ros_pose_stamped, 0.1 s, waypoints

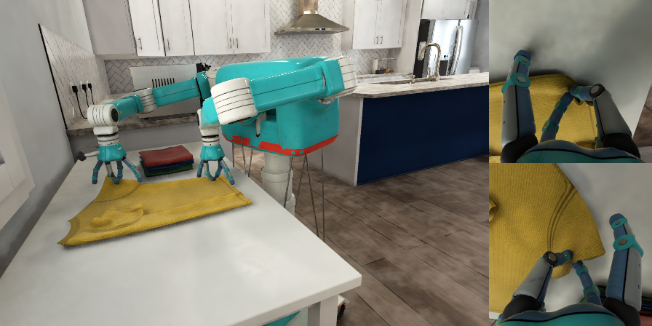R 538 -217 52, 0 -1 -100, -67 -75 0, 0, tips 0 -4 123, 75 0 122, 0 9 122, -75 0 121. L 256 -65 13, 0 1 -100, -97 -24 0, 0, tips 0 8 121, 76 0 122, 0 -4 118, -79 0 121. Base. Camera 768 710 374, -61 -72 -32, -75 66 -6
right_pose: {position: {x: 0.5376, y: -0.2169, z: 0.0516}, orientation: {x: 0.934, y: -0.357, z: 0.003, w: 0.003}}
right_gripper: {position: 0.0000}
right_thumb: {thumb_x: 0.0000, thumb_y: -0.0035, thumb_z: 0.1230}
right_index: {index_x: 0.0750, index_y: 0.0000, index_z: 0.1216}
right_middle: {middle_x: 0.0000, middle_y: 0.0093, middle_z: 0.1222}
right_ring: {ring_x: -0.0754, ring_y: 0.0000, ring_z: 0.1215}
left_pose: {position: {x: 0.2565, y: -0.0648, z: 0.0133}, orientation: {x: -0.789, y: 0.614, z: 0.001, w: 0.003}}
left_gripper: {position: 0.0000}
left_thumb: {thumb_x: 0.0000, thumb_y: 0.0082, thumb_z: 0.1208}
left_index: {index_x: 0.0759, index_y: 0.0000, index_z: 0.1221}
left_middle: {middle_x: 0.0000, middle_y: -0.0035, middle_z: 0.1184}
left_ring: {ring_x: -0.0785, ring_y: 0.0000, ring_z: 0.1211}
base: {forward: 0.0000, left: 0.0000, turn_left: 0.000}

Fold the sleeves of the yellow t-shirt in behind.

right_pose: {position: {x: 0.5377, y: -0.2169, z: 0.0516}, orientation: {x: 0.934, y: -0.357, z: 0.003, w: 0.003}}
right_thumb: {thumb_x: 0.0000, thumb_y: 0.0267, thumb_z: 0.0955}
right_index: {index_x: 0.0751, index_y: 0.0000, index_z: 0.1215}
right_middle: {middle_x: 0.0000, middle_y: -0.0291, middle_z: 0.0833}
right_ring: {ring_x: -0.0750, ring_y: 0.0000, ring_z: 0.1216}
left_pose: {position: {x: 0.2546, y: -0.0647, z: 0.0130}, orientation: {x: -0.792, y: 0.611, z: 0.001, w: 0.003}}
left_gripper: {position: 0.0016}
left_thumb: {thumb_x: 0.0000, thumb_y: 0.0182, thumb_z: 0.1198}
left_index: {index_x: 0.0900, index_y: 0.0000, index_z: 0.1130}
left_middle: {middle_x: 0.0000, middle_y: -0.0140, middle_z: 0.1179}
left_ring: {ring_x: -0.0880, ring_y: 0.0000, ring_z: 0.1151}
base: {forward: -0.0001, left: 0.0000, turn_left: -0.001}
